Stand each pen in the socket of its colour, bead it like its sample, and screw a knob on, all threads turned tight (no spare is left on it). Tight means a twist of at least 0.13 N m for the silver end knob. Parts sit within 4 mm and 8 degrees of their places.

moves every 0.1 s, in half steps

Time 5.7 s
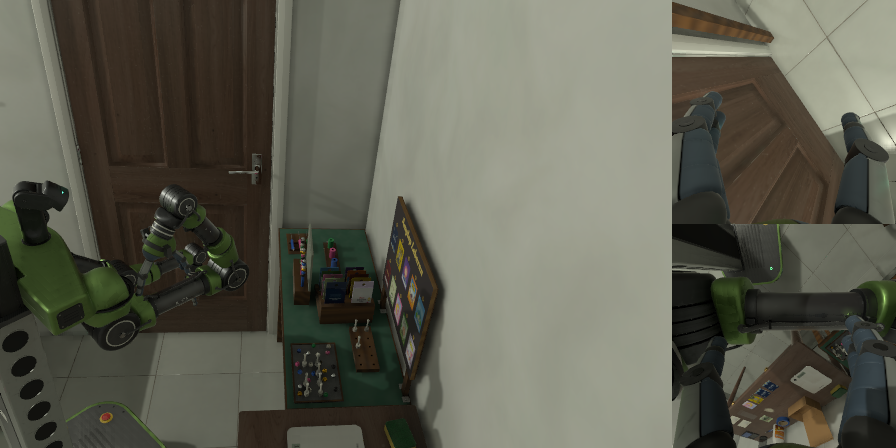C534 R401752537500600500565500576126t500425646i512574647m488574647e439773576 L392912705531588536443548433126t500575645i512426647m488426647e330836632

R498500499 L498498499
R498494499 L498494499
R498484499e500488500 L498482499e503480503
R499472497e500476500 L498472499e503470503
R497470497e500476500 L499470497e503464503
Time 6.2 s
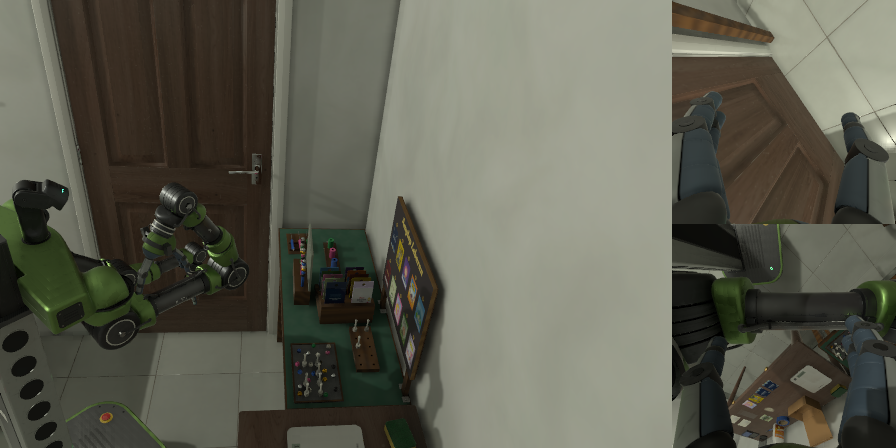C534 R401750537500600500565501576126t500425646i512574647m488574647e438771576 L392910705531588536443548433126t500575645i512426647m488426647e330835632

L499480497
hold
hold
hold
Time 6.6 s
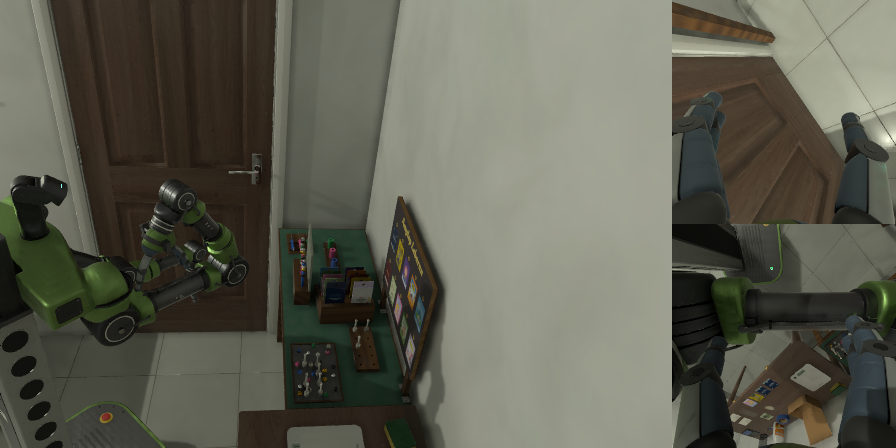C534 R401747537500600500565501576126t500425646i512574647m488574647e439769576 L392908705531588536443548433126t500575645i512426647m488426647e330832632

L492498503501494498500t500494500i500506500m500506500
L483500508503486497500t500488500i500512500m500512500
L467504514506472496500t500488500i500512500m500512500
L452510520508458493500t500489500i500511500m500511500
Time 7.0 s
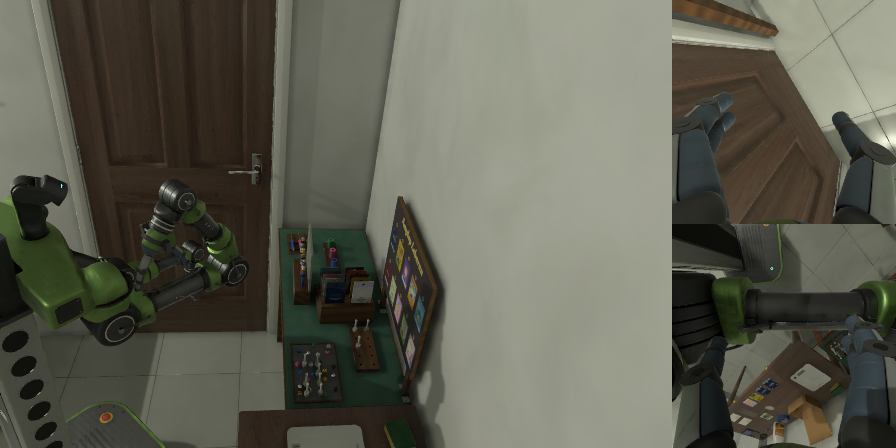C534 R401747537500600500565501576126t500425646i512574647m488574647e439769576 L389908706529587541450550429107t500563646i512439647m488439647e328833631

L431512526509442489500t500489500i500511500m500511500
L413516529510428487500t500489500i500511500m500511500
L393516524511414485500t500489500i500511500m500511500
L376516517510402483500t500489500i500511500m500511500
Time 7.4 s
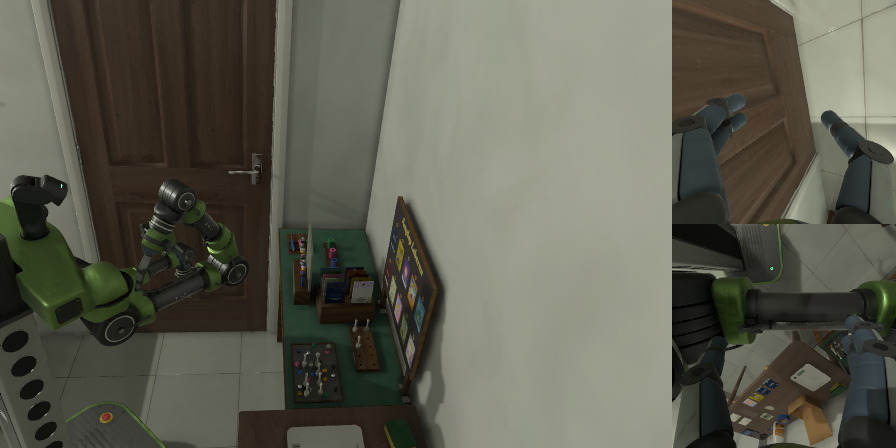C534 R401747537500600500565501576126t500425646i512574647m488574647e439769576 L375911711516583554484556419080t500549646i512452647m488452647e321840627

L361516501508392477500t500489500i500511500m500511500
L350516487507384475500t500489500i500511500m500511500
L345514465502376470500t500489500i500512500m500512500
L342512446499372469500t500488500i500512500m500512500
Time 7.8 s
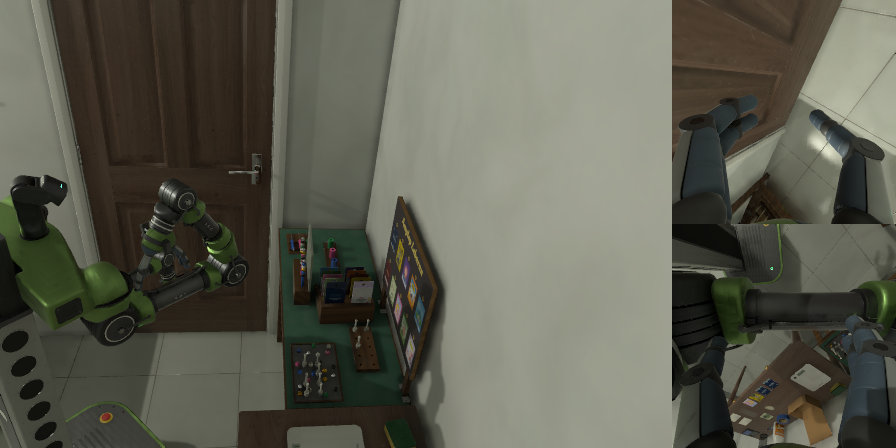C534 R401747537500600500565501576126t500425646i512574647m488574647e439769576 L351913709490581558542556429053t500536646i512465647m488465647e308849616

L349506426492368464500t500488500i500512500m500512500
L357504407489368460500t500487500i500513500m500513500
L376496391485368456500t500494500i500505500m500505500
L391492381482372452500t500490497i500508498m500508498
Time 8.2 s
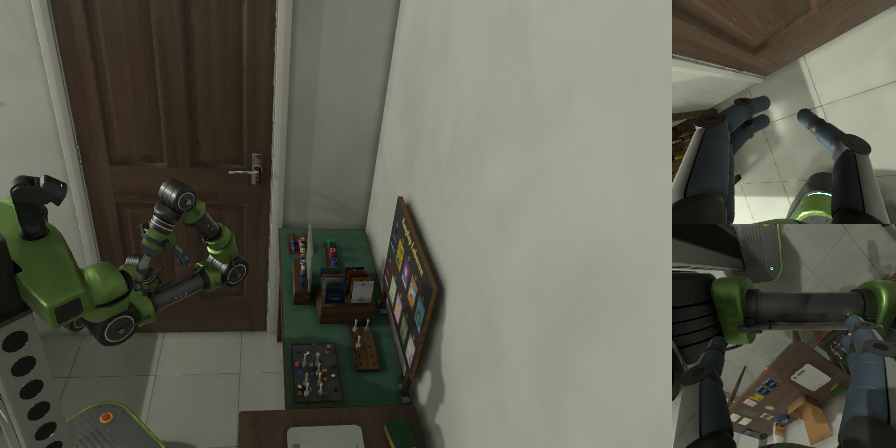C534 R401747537500600500565501576126t500425646i512574647m488574647e438769576 L329914695473588539589538475029t500523646i512477647m488477647e296856600

L415482376478376451500t500496500i500504500m500504500
L434474374477382448500t500491497i500507498m500507498
L456464379475392447500t500481492i500515495m500515495
L471458384475400447500t500497499i500503499m500503499
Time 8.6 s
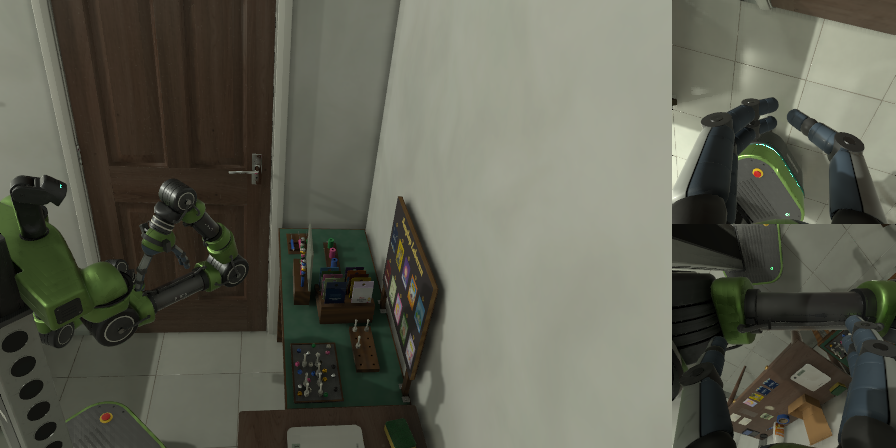C534 R401747537500600500565501576126t500425646i512574647m488574647e438769576 L319910675484598512594512532003t500508641i512488644m488488644e287859582

L487452398476410450500t500493497i500507498m500507498
L497448409479420453500t500511505i500494503m500494503
L503448425482434457500i500494503m500494503
L506452439484446462500
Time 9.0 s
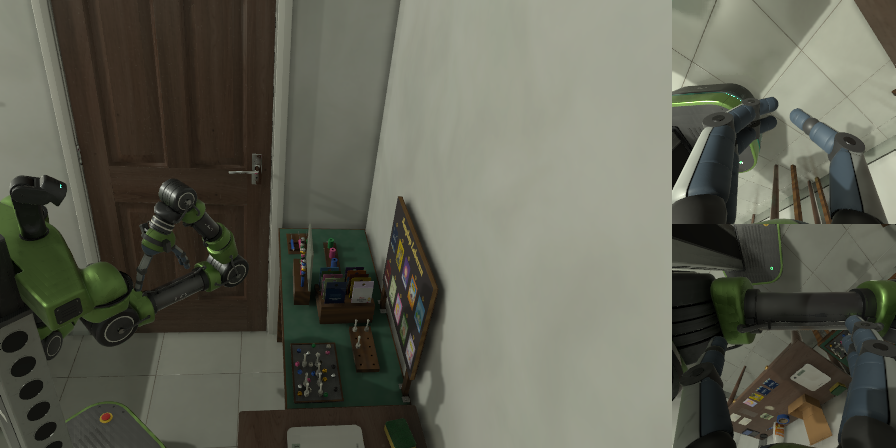C534 R401747537500600500565501576126t500425646i512574647m488574647e438769576 L319902660507600499573495568015t500517645i512484646m488484646e284857566

L505462454487460470500
L505472469491474481500
L504484482494486489500
hold
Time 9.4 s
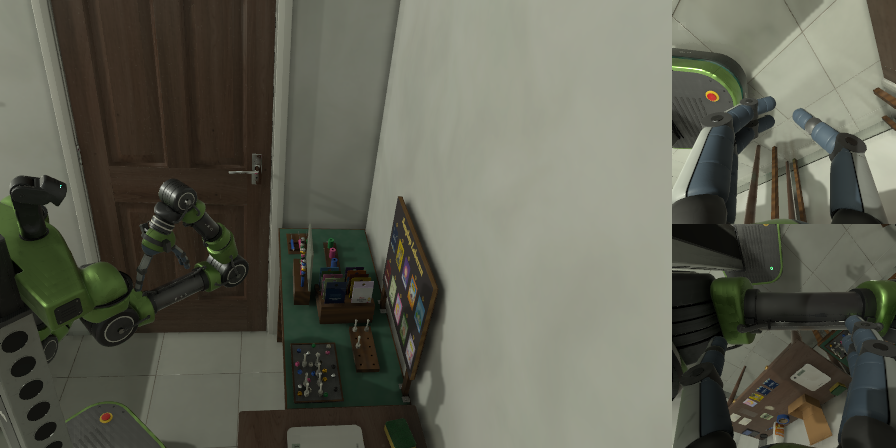C534 R401747537500600500565500576126t500425646i512574647m488574647e438769576 L320898655518598496561492579019t500518645i512483647m488483647e283856560

hold
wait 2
L498498499
hold
B505502495
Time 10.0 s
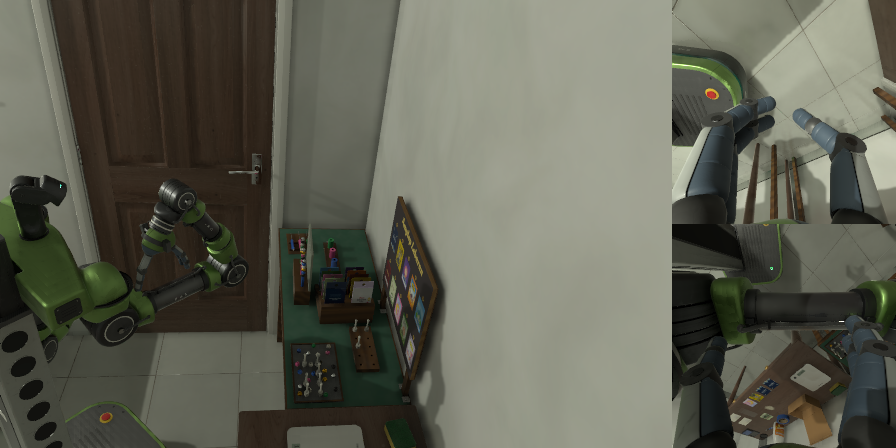C534 R401747537500600500565500576126t500425646i512574647m488574647e438769576 L320898655519598496561492579019t500518645i512483647m488483647e283856560

B514505487
B526510477
B536513468
B545516459
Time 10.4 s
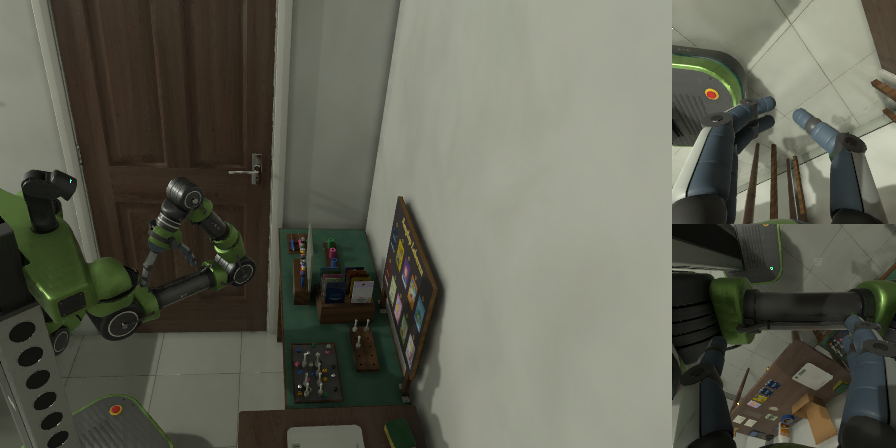C534 R405747542500600500570500571126t500425646i512574647m488574647e444769578 L333898666519598494567491574019t500518645i512483647m488483647e289856571

B553518453
B558520448
B562521444
B564521442
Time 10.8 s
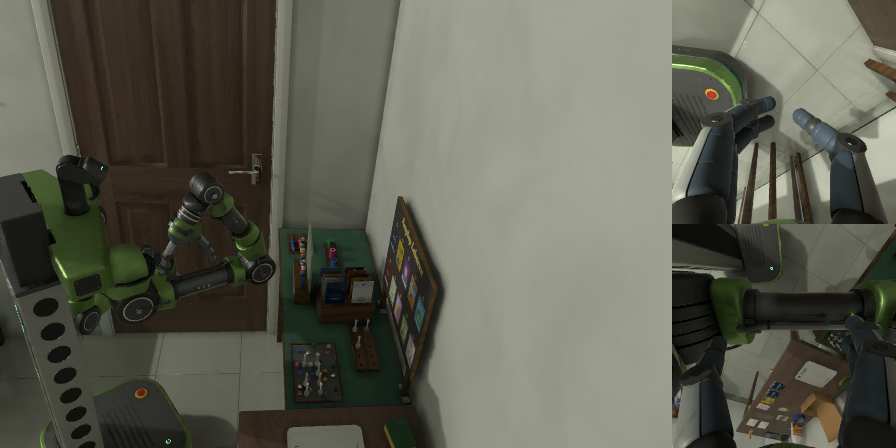C534 R417747553500600500580500559126t500425646i512574647m488574647e460769582 L364898686517598491577492563019t500518645i512483647m488483647e305856598

B565521442
B563520443
B559520446
B553518451
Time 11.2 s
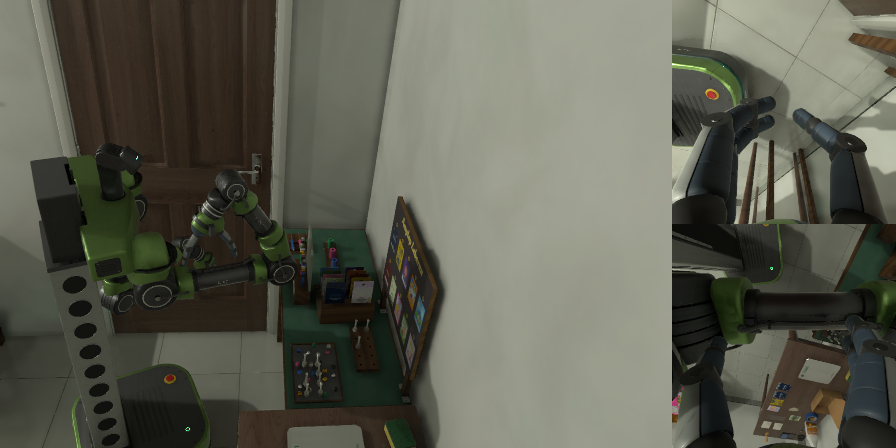C534 R430747561499600500589501546126t500425646i512574647m488574647e478769582 L400898701516598489587492549019t500518645i512483647m488483647e327856624

B546516458
B538513465
B529511474
B518507483
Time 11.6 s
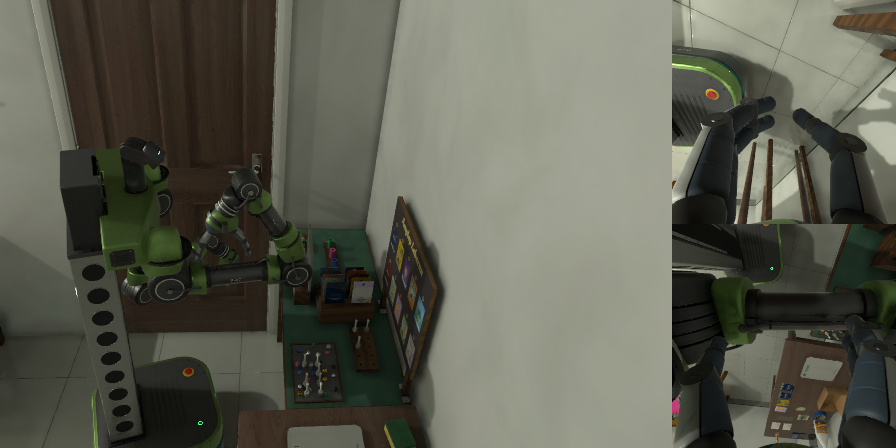C534 R438747565499600500593501537126t500425646i512574647m488574647e489769581 L422898707514598487591492541019t500518645i512483647m488483647e343856638

hold
B501500498
B501500499
B503501498
